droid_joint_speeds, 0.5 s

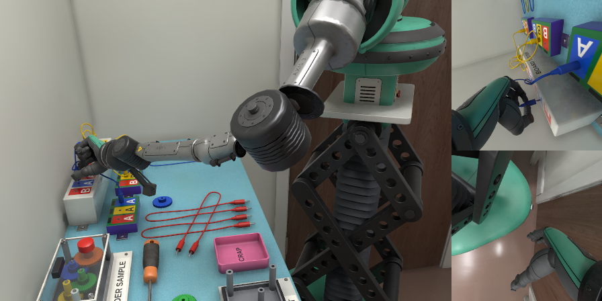R joints -3 21 -68 34 20 -20 51, -21 -270 450, -68 -6 -73, 73 -6 -68, 96, tips 15 -12 123, 21 106 124, 4 106 125, -13 107 122, -28 104 102. L joints 9 57 -27 88 10 -2 -25, 575 404 906, 80 43 -43, -49 87 -5, 1, tips 18 -35 106, 19 -56 108, 6 -45 63, -10 -43 57, -22 -42 51. Torso joints 350. Base. Camera -103 953 1319, 40 -81 -42, -90 -43 -3

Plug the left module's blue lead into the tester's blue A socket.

[0.00, 0.00, 0.00, 0.01, 0.00, -0.01, 0.00, 0.00, 0.000, 0.000, 0.000, 0.000, 0.000, 0.000, 0.000, 0.000, 0.000, 0.000, 0.000, 0.000, 0.000, 0.000, 0.000, 0.02, -0.06, -0.02, -0.09, -0.02, 0.06, -0.02, 1.00, 0.002, -0.019, -0.010, 0.003, 0.017, -0.011, 0.000, 0.001, 0.002, 0.000, 0.000, 0.000, 0.000, 0.000, 0.000, 0.000, 0.000, 0.000, 0.000]
